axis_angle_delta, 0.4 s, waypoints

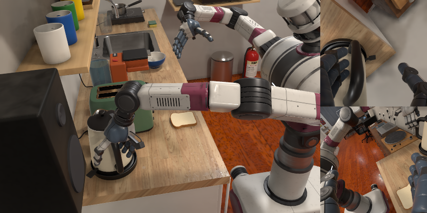R 430 -251 345, 9 95 -31, 91 -21 -37, 126, tips 0 -75 145, 23 74 147, 0 74 147, -23 74 147. L 790 149 177, 37 -6 -93, 75 61 26, 90, tips 0 55 145, 23 -53 146, 0 -52 146, -23 -53 147. Camera 687 822 802, -8 -82 -57, -99 14 -7

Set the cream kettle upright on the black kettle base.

left position: -1.1 3.5 8.0; rotation: 0.39 0.90 -0.21 0.1; gripper: 8.9; thumb: 0.0 0.0 0.0; index: 0.0 0.0 0.0; middle: 0.0 0.0 0.0; ring: 0.0 0.0 0.0
